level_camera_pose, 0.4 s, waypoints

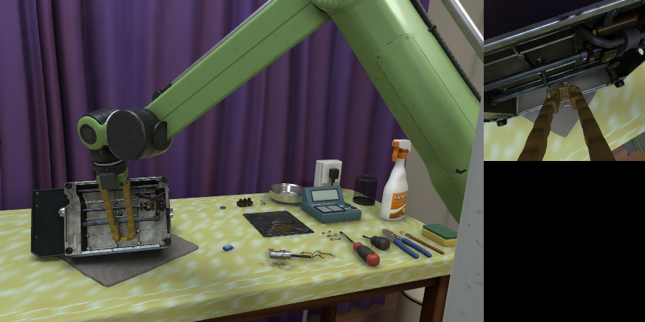R -252 385 870, 11 98 17, 99 -13 9, 14. Camera 461, 1 22 97, 100 -6 0
R437596468511598517599487509014

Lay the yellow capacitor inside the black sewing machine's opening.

R437600469511598516599487509000
